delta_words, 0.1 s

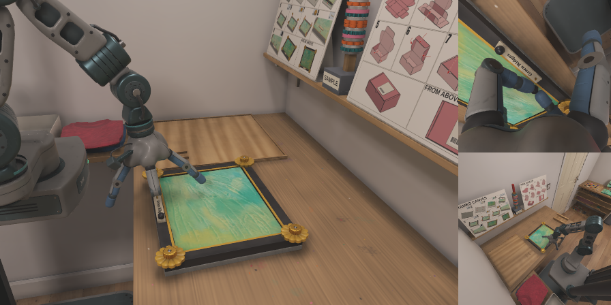R -170 466 739, 13 99 4, -28 0 96, 9, tips 0 -14 127, 110 0 149, 0 14 127, -110 0 149. Base. Camera 520, 0 44 90, 100 -1 0

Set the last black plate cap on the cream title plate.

R down 9 close 3t500502499i500500500m500499499r499500499 B500500500
